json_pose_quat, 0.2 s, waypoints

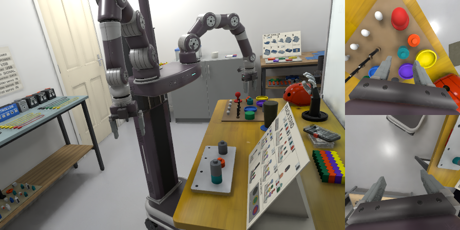R 174 -444 982, 0 -1 -100, 78 62 0, 94. L 266 559 852, 1 0 -100, 52 85 1, 58. Base. Camera 850 -964 1364, -61 70 -37, 79 60 -13
{"right": {"position": [0.174, -0.444, 0.982], "rotation": [0.002, 0.435, 0.901, -0.003], "gripper": 0.094}, "left": {"position": [0.266, 0.559, 0.852], "rotation": [0.003, 0.271, 0.963, 0.003], "gripper": 0.058}, "base": [0.000, 0.000, 0.000]}

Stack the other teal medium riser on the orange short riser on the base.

{"right": {"position": [0.174, -0.443, 0.982]}, "left": {"position": [0.265, 0.561, 0.823], "rotation": [0.003, 0.271, 0.963, 0.002]}}
